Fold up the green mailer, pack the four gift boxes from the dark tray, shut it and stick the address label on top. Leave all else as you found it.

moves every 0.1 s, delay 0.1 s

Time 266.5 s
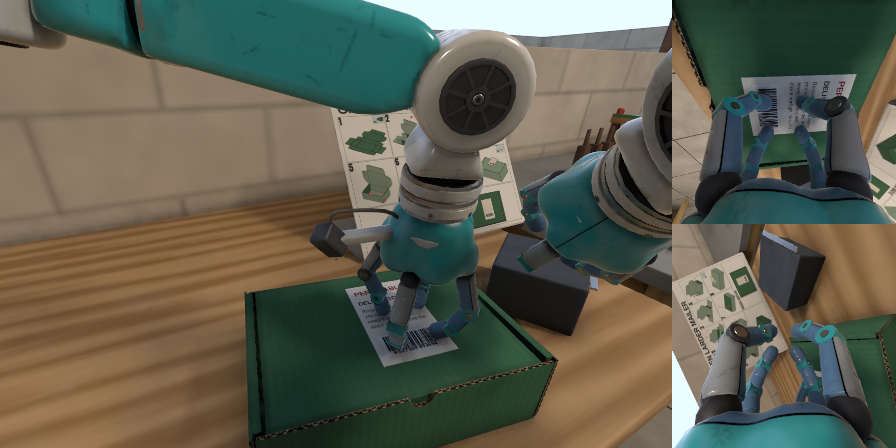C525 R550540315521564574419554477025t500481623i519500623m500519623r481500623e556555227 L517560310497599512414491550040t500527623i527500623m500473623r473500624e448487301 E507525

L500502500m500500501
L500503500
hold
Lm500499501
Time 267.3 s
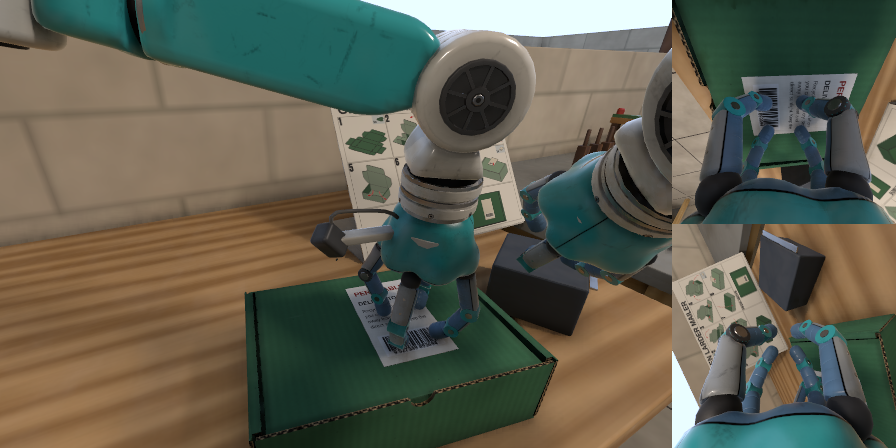C525 R550540315521564574419554477025t500481623i519500623m500519623r481500623e557555227 L517560310497599511414492550039t500527623i526500623m500474623r473500624e449488301 E507525

R500499500 L499497500
L499492502m500497502
L497492511m500499501
L494497518
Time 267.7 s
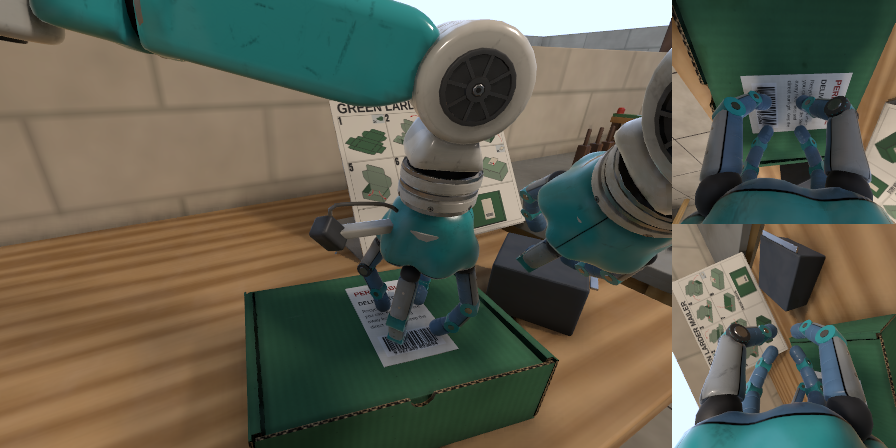C526 R550540315521564574419554476025t500481623i519500623m500519623r481500623e556555227 L517558311497599511414492550041t500527623i527500623m500472624r473500624e448487301 E507525

L495504514m500501499
L498509505i499500500m500501499e501502499
L500506499
L500503499
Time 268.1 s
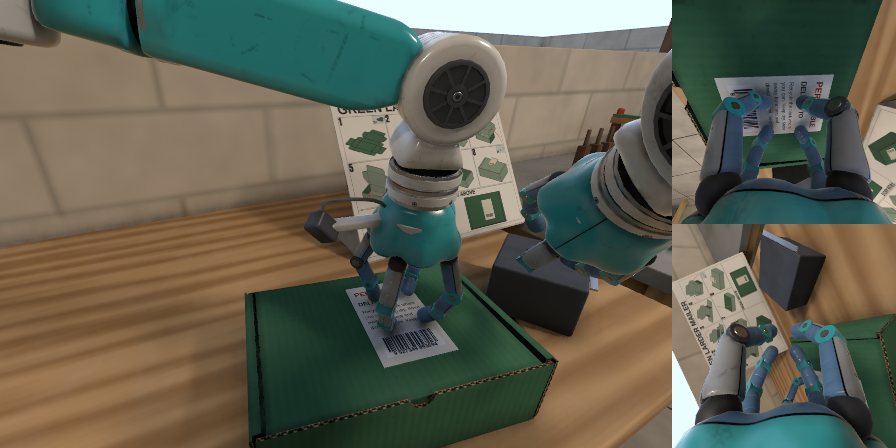C525 R550540315521564574419554477025t500481623i519500623m500519623r481500623e557555227 L516560316497599512414492550040t500527623i527500623m500473623r473500624e447487301 E507525

L500498499
L500493501
L497492511i501500500
L494496520
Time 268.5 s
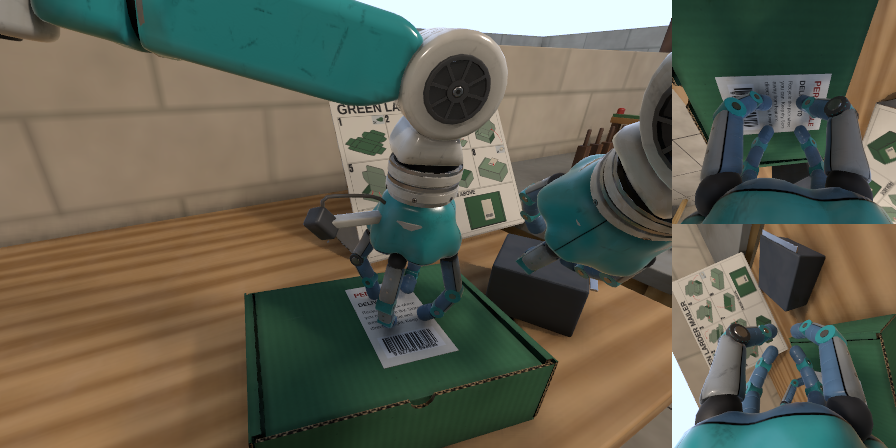C526 R550540315521564574419554476025t500481623i519500623m500519623r481500623e557555226 L515559316497599511414492550040t500527623i526500623m500473623r473500624e447486301 E507525

L495504515
L498509505
L500506499
L500504499500500500500
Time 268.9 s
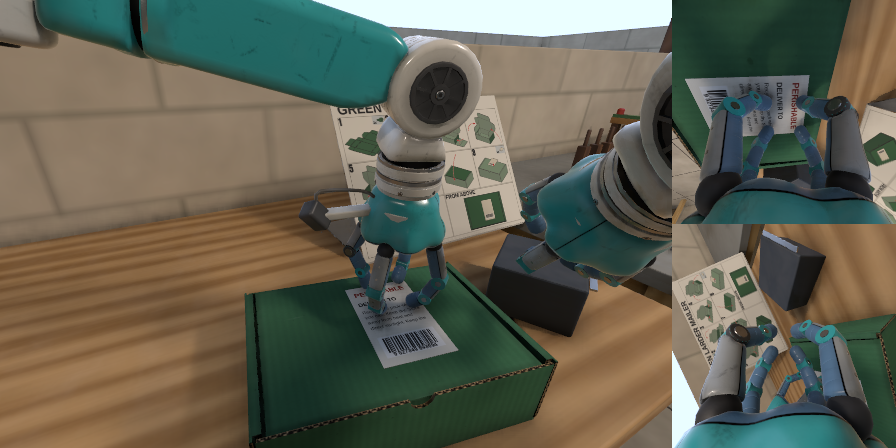C525 R550540315521564574419554477025t500481623i519500623m500519623r481500623e557555227 L514560322497599512414492550039t500527623i526500623m500474623r473500624e447487301 E507525

L500504500496500499500
L499504500491500498500
L499504500489500497500i501500501
L499503499490500497500m500498501
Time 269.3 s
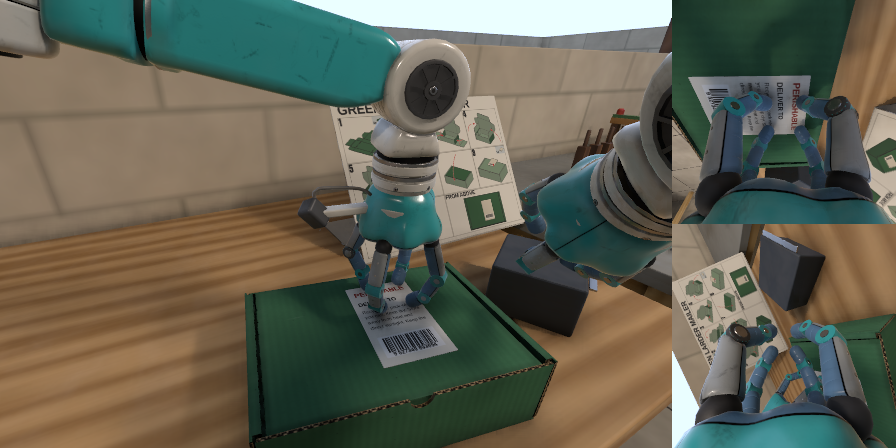C525 R550540315521564574419554476025t500481623i519500623m500519623r481500623e557555227 L514560322500600503414498551039t500527623i527500623m500474623r473500623e447489301 E507525

L499504498493500498500m500499500
hold
hold
L499489498t500505500i504500500m500496500r495500500
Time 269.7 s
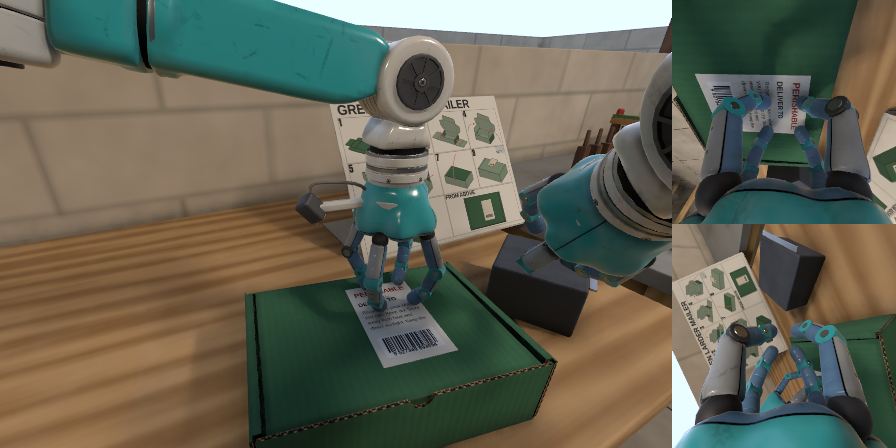C525 R550540315521564574419554477025t500481623i519500623m500519623r481500623e557555227 L514560323502600496414504551040t500527623i527500623m500473623r473500623e446490301 E507525

L496473500500498499500t500507500r494500500
L486460509506492494500t500505500i504500500m500496500r495500500
L474458517511485489500r498500500e449475509
L465461524513482486500t500499500e440476505
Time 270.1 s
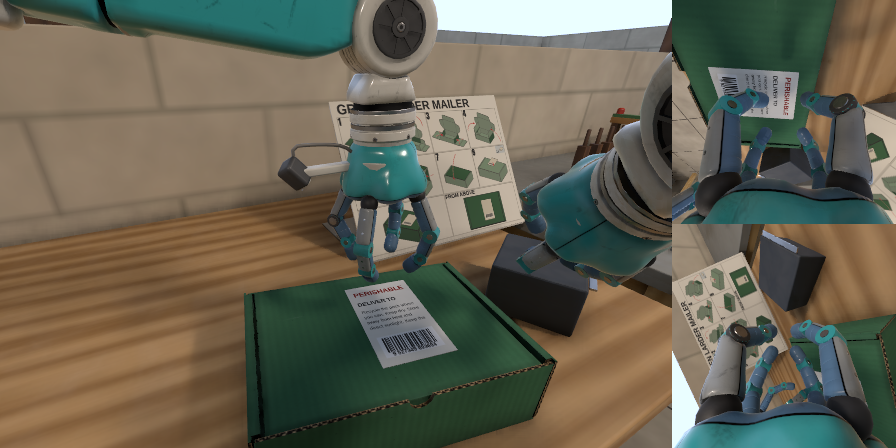C525 R550540315521564574419554476025t500481623i519500623m500519623r481500623e556555226 L510548325508600502410506544050t500532623i531500623m500469623r468500623e440485303 E507525

L462465526513481485500
L460473528513481484500
L457480531512481483500
L455489533511482482500
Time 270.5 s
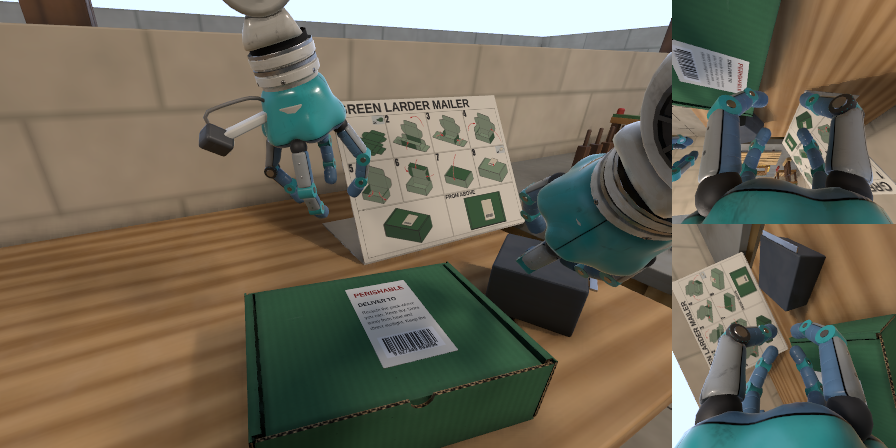C525 R550540315521564574419554476025t500481623i519500623m500519623r481500623e557555226 L494535338527593526404522519050t500531623i532500623m500468623r468500623e413477303 E507525

L454496533511483480500
L454503533510484479500
L454508533509485479500
L455515532509486478500
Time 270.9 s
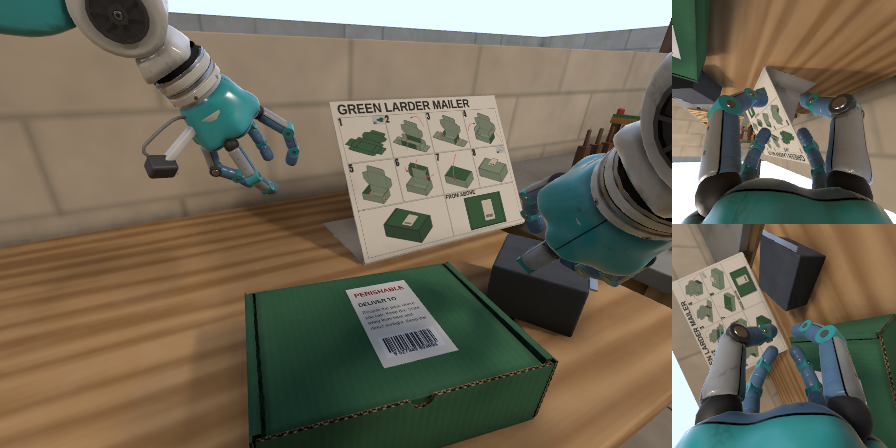C525 R550540315521564574419554476025t500481623i519500623m500519623r481500623e557555227 L475534354544576548413550500049t500531623i532500623m500468623r468500623e390483295 E507525

L456521531508486477500
L457525530508487476500
L462525528507489477500
L477516516505494486500
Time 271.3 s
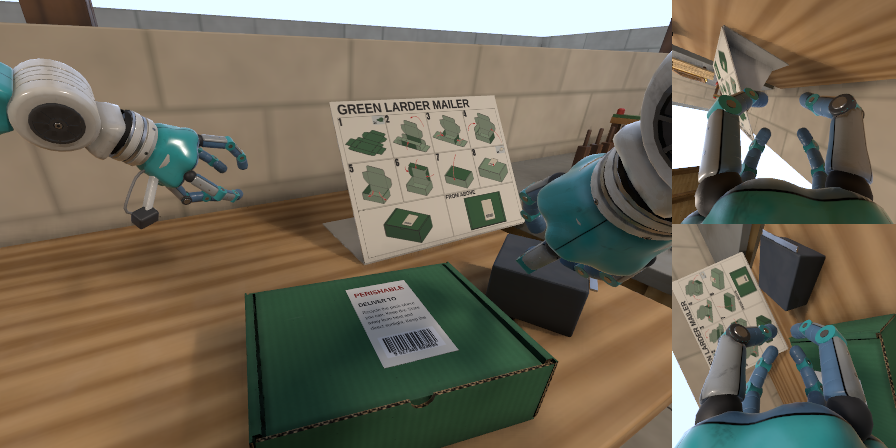C525 R550540315521564574419554476025t500481623i519500623m500519623r481500623e557555227 L457543368555553565437577492049t500531623i532500623m500468623r468500623e378496284 E507525

L492505505
hold
L501498499500499500500
hold
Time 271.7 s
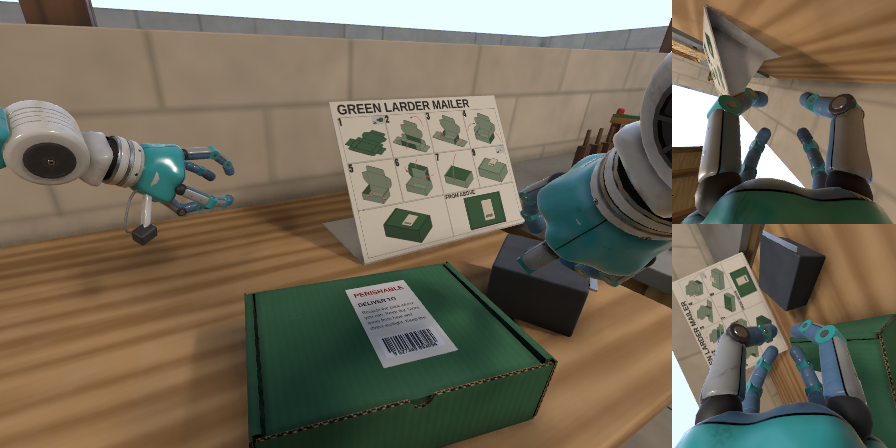C525 R550540315521564574419554476025t500481623i519500623m500519623r481500623e557555227 L453546371557546568443582492049t500531623i532500623m500468623r468500623e377501281 E507525

hold
hold
hold
B500500495
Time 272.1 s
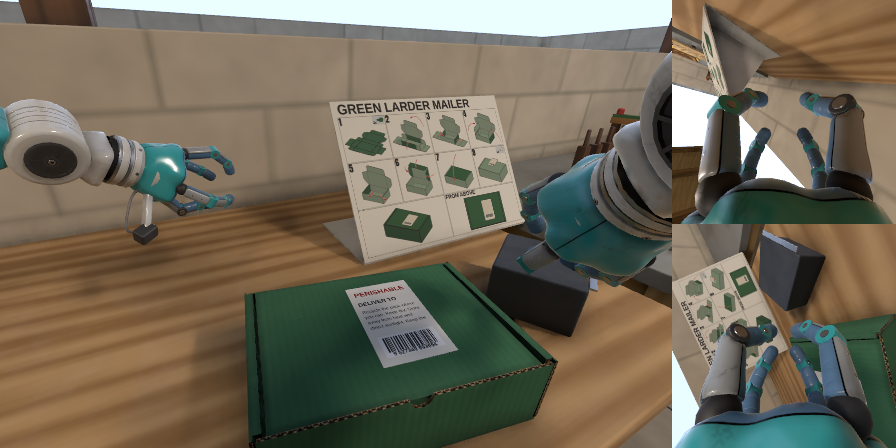C525 R550540315521564574419554476025t500481623i519500623m500519623r481500623e557555226 L453546371556546569444582491049t500531623i532500623m500468623r468500623e377502281 E507525

B500500482
L501499499 B500500464
R501499498 L502498499500501500500 B500499448
B500498440
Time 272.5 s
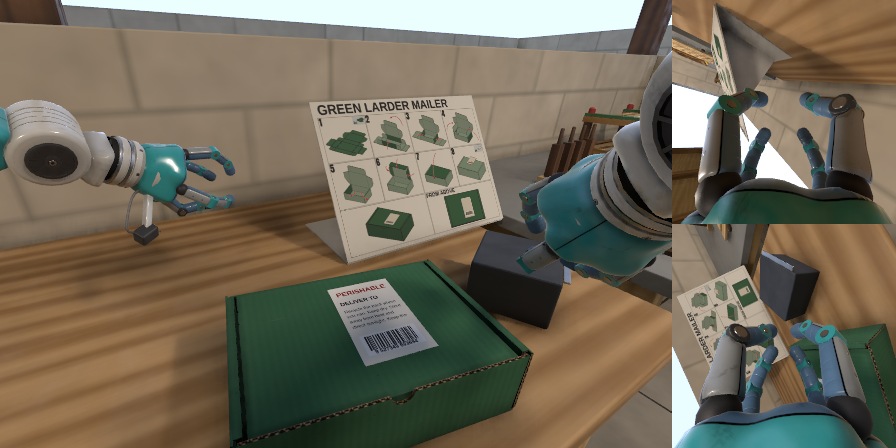C525 R550540315522564574419554477025t500481623i519500623m500519623r481500623e556555228 L453546371557546568444582492049t500531623i532500623m500468623r468500623e376502279 E507525

R501499500 L501499501 B500496439
B500495446
B500493460
B500491477
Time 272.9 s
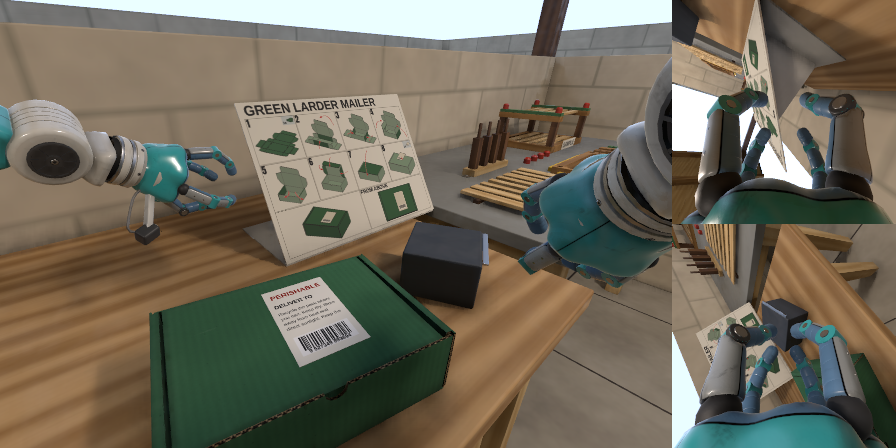C525 R550540315521564574419554476025t500481623i519500623m500519623r481500623e557555227 L454546371557546568444582492049t500531623i532500623m500468623r468500623e376502280 E507525

R499499500 L498499499
L497498498
hold
hold
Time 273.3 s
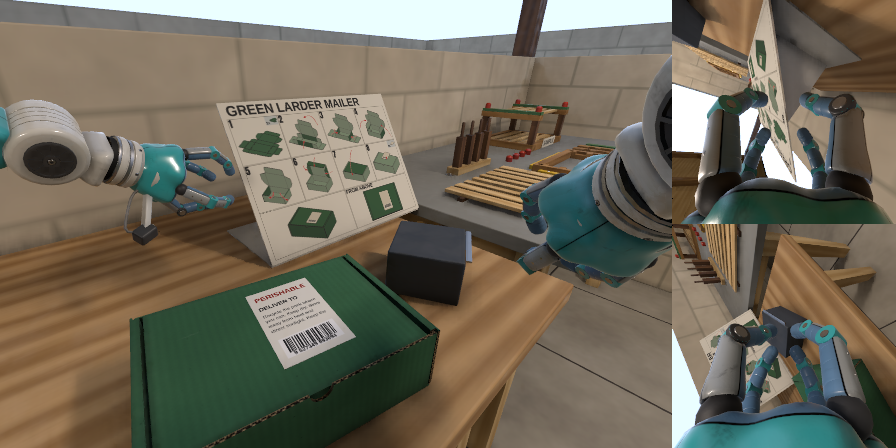C525 R550540315521564574419554477025t500481623i519500623m500519623r481500623e557555226 L453546371557546568443582492049t500531623i532500623m500468623r468500623e377501281 E507525

hold
L503502502500502499500t500497499i495500499m500504499r504500499 B500500500
L504503505500504497500t500488496i482500494m500517494r518500494
L507505507500504496500t500496499i493500498m500506498r506500498
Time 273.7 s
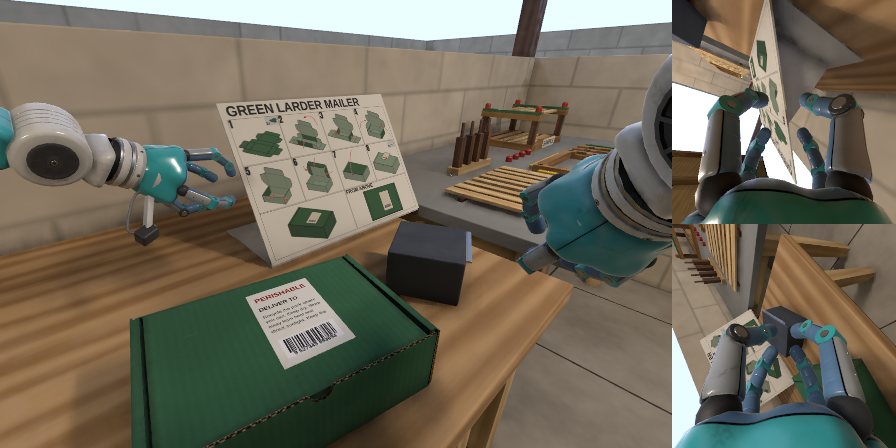C525 R550540315521564574419554477025t500481623i519500623m500519623r481500623e557555226 L454547372559545567444583493046t500530623i530500623m500470623r470500623e378500282 E507525

L508505507500504497500t500488496i482500493m500518493r518500493
L504503508501504497500t500505502i508500503m500493503r493500503
L500502515502504496500
L503507517501507495500t500508503
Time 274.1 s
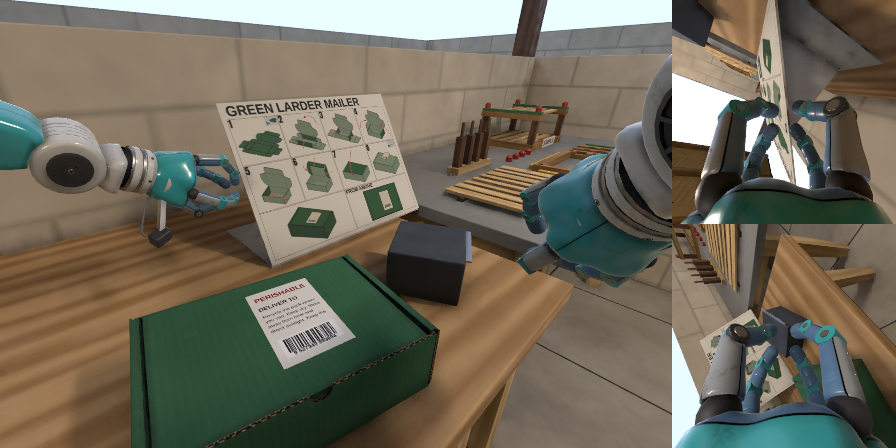C525 R550540315521564574419554477025t500481623i519500623m500519623r481500623e557555226 L456549376565541564449586497030t500523621i520500620m500480620r480500620e384489291 E507525

L510508514500507496500e536496518
L513506511499504498500
L513505509500501499500
L513505507
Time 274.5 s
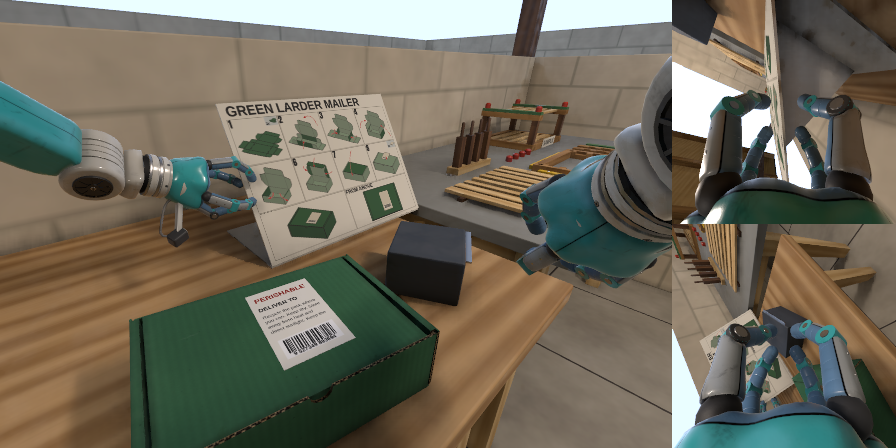C526 R550540315521564574419554476025t500481623i519500623m500519623r481500623e557555226 L460553382572538558453588500043t500529623i528500623m500472623r472500623e399486298 E507525

L513505506500500500500
L513503507
L509501504
hold
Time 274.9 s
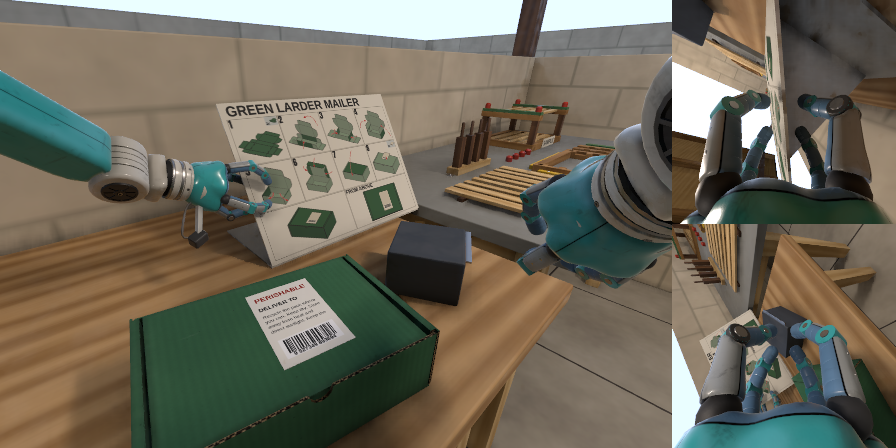C526 R550540315521564574419554476025t500481623i519500623m500519623r481500623e557555226 L466555385572538558453588500044t500529623i529500623m500472623r472500623e406490300 E507525

hold
hold
L499499499t500497500i497500500m500502500r503500500
Lt500495500i495500500m500504500r504500500
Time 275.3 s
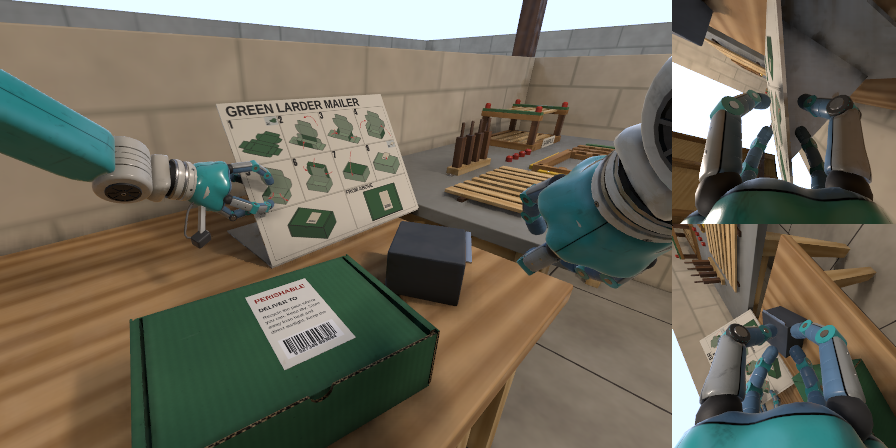C526 R550540315521564574419554476025t500481623i519500623m500519623r481500623e557555226 L466555385572538558453588500043t500529623i528500623m500472623r472500623e407490300 E507525

L499498499r505500500
Lt500495500i495500500m500504500r505500500
Lt500495500i495500500m500504500r505500500
Lt500495500i495500500m500504500r505500500
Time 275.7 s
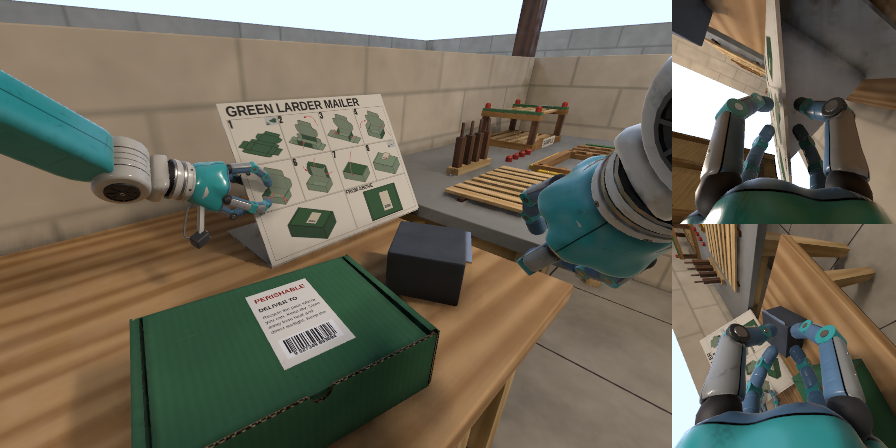C526 R550540315521564574419554476025t500481623i519500623m500519623r481500623e557555226 L466555385572538558453588500033t500523623i523500623m500476623r477500623e407490300 E507525

Lt500495500i495500500m500504500r505500500
Lt500495500i495500500m500504500r505500500
Lt500495500i495500500m500504500r505500500
Lt500495500i495500500m500504500r505500500
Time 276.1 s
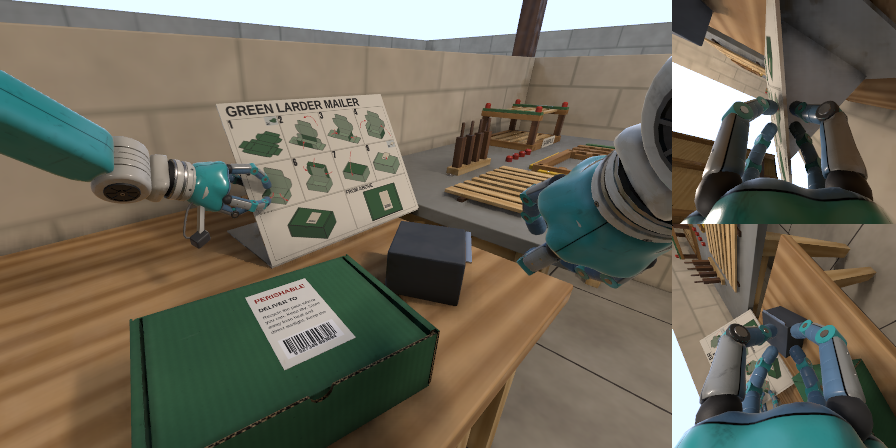C526 R550540315521564574419554476025t500481623i519500623m500519623r481500623e557555226 L466555385572538558453588500023t500517623i518500623m500480623r482500623e407490300 E507525

Lt500495500i495500500m500504500r505500500
Lt500495500i494500500m500504500r505500500
Lt500495500i496500500m500504500r505500500
Lt500495500i500500499m500505500r505500500
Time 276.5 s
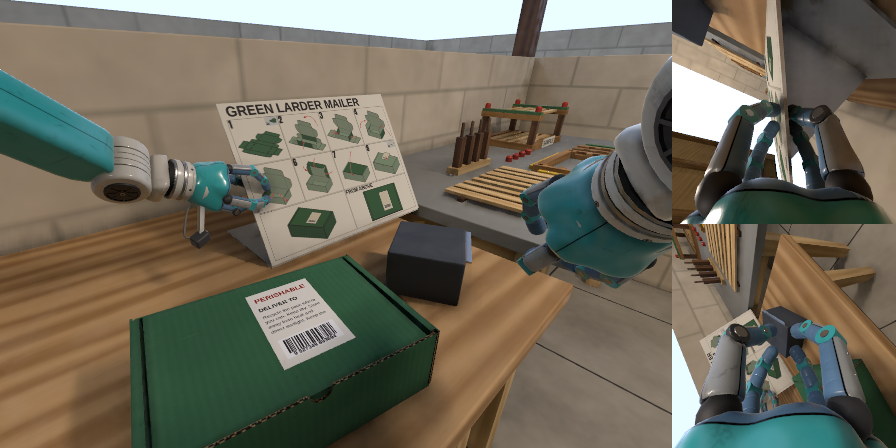C525 R550540315521564574419554476025t500481623i519500623m500519623r481500623e557555226 L466555385572538558453588500013t500511623i513500624m500484623r488500623e407490300 E507525

Lt500495500i501500499m500505500r506500500
Lt500500499m500505500r506500500
Lm500501500r506500500
Lt500495497i494500497m500506497r507500496
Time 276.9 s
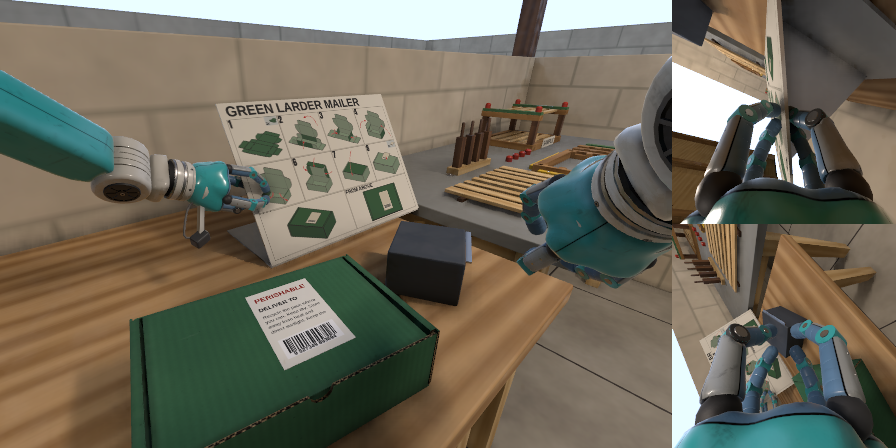C525 R550540315521564574419554476025t500481623i519500623m500519623r481500623e557555226 L466555385572538558453588500007t500509624i514500623m500488624r492500625e407490300 E507525

Lt500490495i487500494m500512493r512500491
Lt500486493i483500490m500517489r517500487
Li485500492m500516490
Lm500515491r517500489
Lr516500490
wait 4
L498498499
hold
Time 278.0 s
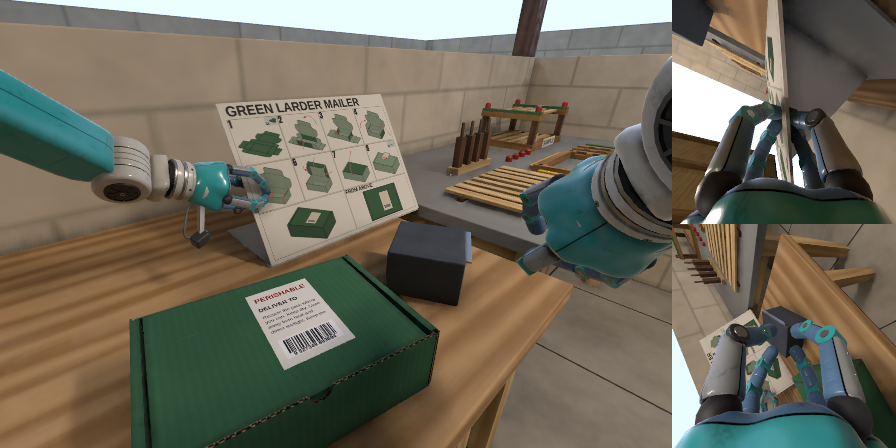C526 R550540315521564574419554476025t500481623i519500623m500519623r481500623e557555226 L466555385572538558453588500003t500507623i511500622m500490622r493500623e407490300 E507525

hold
hold
L498498497m499515491r515500490
L496498494m499515491
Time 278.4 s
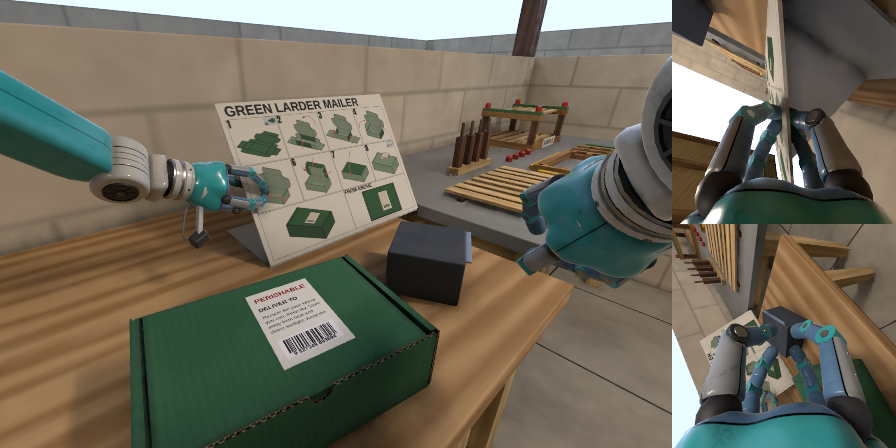C526 R550540315521564574419554476025t500481623i519500623m500519623r481500623e557555226 L466555385572538558453588500003t500507623i511500622m500490622r493500623e407490300 E507525

L492498489500500500500m499515492r515500491
L490499486500501500500m498515492
L487499483m498514492
L486499481500501500500t499487492m498514492
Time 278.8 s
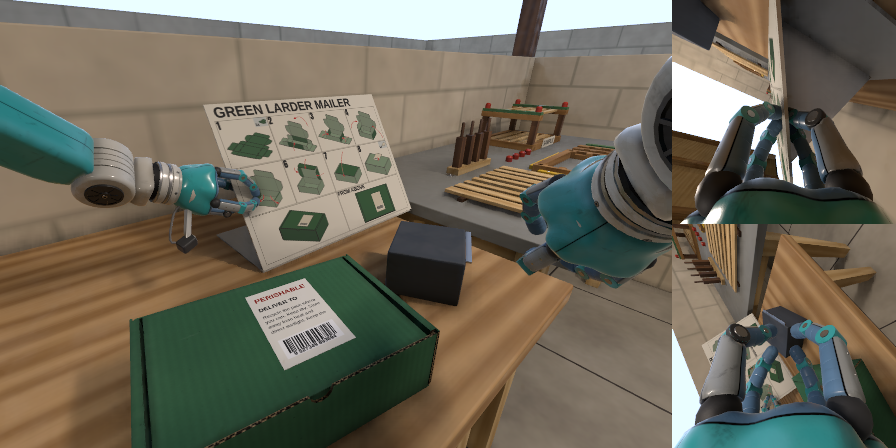C526 R550540315521564574419554476025t500481623i519500623m500519623r481500623e557555226 L462555380573538557453589501003t500507623i511500622m500490622r493500623e401488299 E507525

L485499480500502500500t499487492m498514492
L486499480t499487492m498514492
L486499480t499487492m498513492r514500491e481494491
L487499482500501501500t499487492m498513492
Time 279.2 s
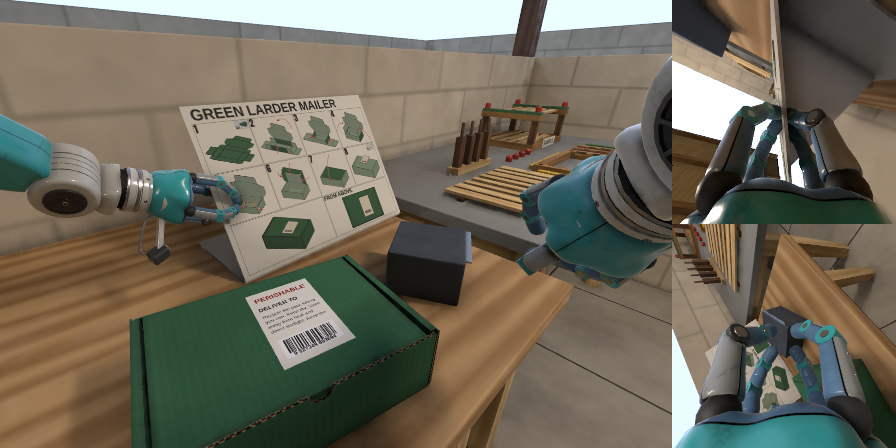C526 R550540315521564574419554476025t500481623i519500623m500519623r481500623e557555226 L456555372574537556454589502002t500506623i510500622m500490622r493500623e391487295 E507525

L488499484500502501500t499487492m498513492
L490500486t499487492m497513493
L492500489t499487492m497513493r514500492
L494500492t499487492m497512493
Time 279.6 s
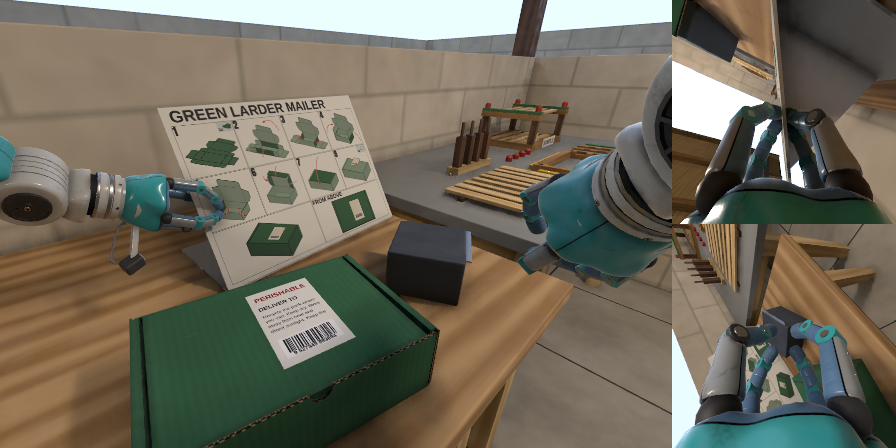C525 R550540315521564574419554476025t500481623i519500623m500519623r481500623e557555226 L451555366575538555454589503002t500506623i510500622m500491622r493500623e385484291 E507525

L497500495t499487492m497512493
Lt499487492m497512493
Lt499487492m497512493
Lt499487492m497512493
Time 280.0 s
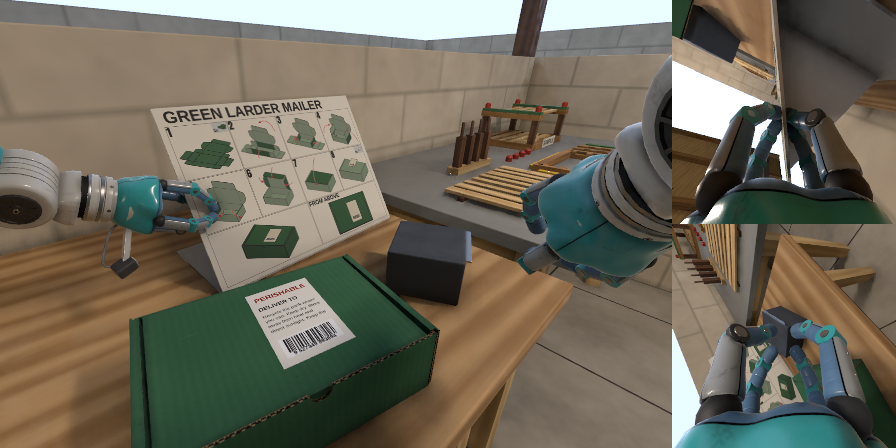C525 R550540315521564574419554476025t500481623i519500623m500519623r481500623e557555226 L450555364575538555454589503002t500506623i510500622m500491622r493500623e383484290 E507525

Lt499484490i482500489m497516490r519500488
L500500499500501500500t499477482i473500479m497526480r529500477
Lt499474479i469500474m497530475r532500472
L501499499500503501500t499474479i468500473m497530475r532500472
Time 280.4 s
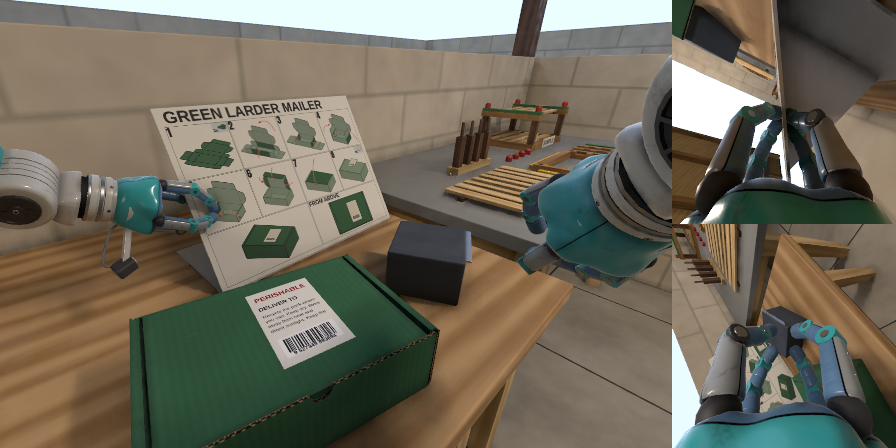C525 R550540315521564574419554476025t500481623i519500623m500519623r481500623e557555226 L450555364575537554454589503001t500506622i510500622m500491622r493500623e383484290 E507525

L501499498500505501500t499474479m497530475
L502499498500507500500t499474478m497530475r531500473
L504499497500508500500t499474478m497529475
L504499497500508501500t499475479m497529476
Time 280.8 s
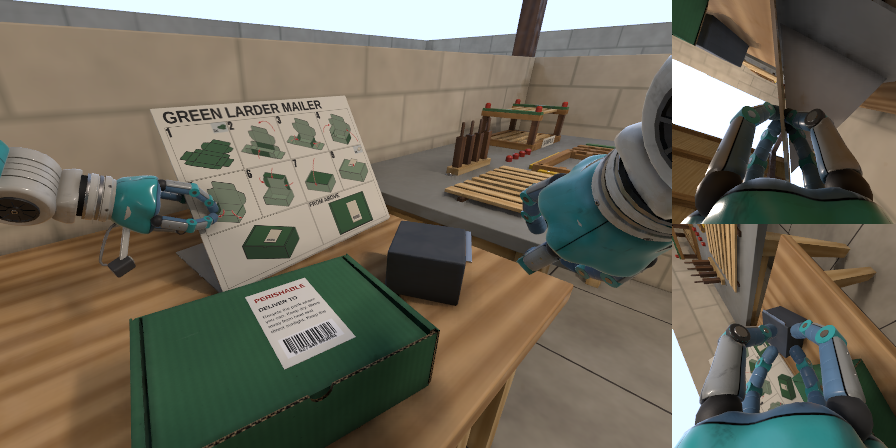C525 R550540315521564574419554476025t500481623i519500623m500519623r481500623e557555226 L451555364580537548455589506000t500505622i510500622m500492622r493500623e385483292 E507525

L504499497501508501500t499475479m497529476
L505500497501508501500t498475479m497529476
L504500497500507501500t498475479m497529476
L503500497500506501500t498475479m496529476
